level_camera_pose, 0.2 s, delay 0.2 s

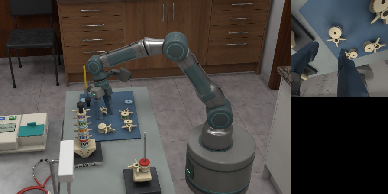R -168 1086 1606, 23 96 -16, 61 -1 80, 58. Base. Camera 2044, 0 53 85, 100 0 0
R458772651523596484561499580058 B500500500

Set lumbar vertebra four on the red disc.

R451783656522597487551500586058
